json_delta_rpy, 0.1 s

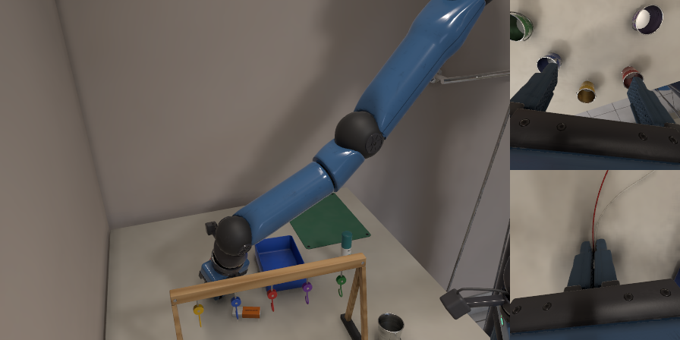R 579 -458 18, -4 -41 -91, -100 8 0, 8. L 517 107 177, 3 -1 -100, -88 -47 -2, 94. Base. Camera 1012 186 717, -59 -67 -46, -74 68 -5

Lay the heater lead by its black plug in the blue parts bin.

{"right": {"grip": 0.00}}
